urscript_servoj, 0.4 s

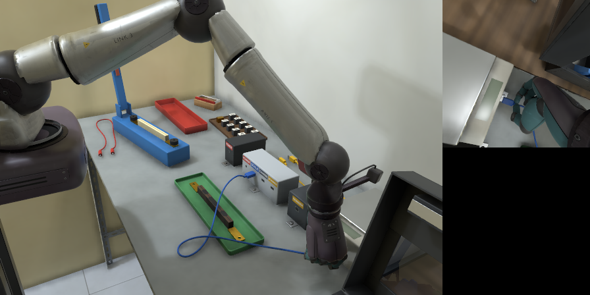R joints 15 72 -32 71 45 45 42, 570 -282 34, 17 55 -81, -12 -81 -58, 0, tips 16 38 107, 19 52 108, 7 45 63, -10 43 56, -22 42 51. Torso joints 771. Base. Camera 126 -727 583, 38 80 -46, 90 -43 0
servoj([0.2647, 1.2485, -0.5641, 1.2369, 0.7909, 0.7889, 0.7374])
rq_move(255)
set_thumb([0.016, 0.038, 0.107])
set_index([0.019, 0.052, 0.108])
set_middle([0.007, 0.045, 0.063])
set_ring([-0.010, 0.043, 0.056])
set_little([-0.022, 0.042, 0.051])
set_torso([0.771])
set_base([0.000, 0.000, 0.0000])

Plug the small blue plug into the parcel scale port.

servoj([0.2681, 1.2547, -0.5624, 1.2311, 0.7914, 0.7880, 0.7369])
set_thumb([0.020, 0.054, 0.097])
set_index([0.022, 0.038, 0.098])
set_ring([-0.011, 0.044, 0.056])
set_base([0.000, 0.000, -0.0004])
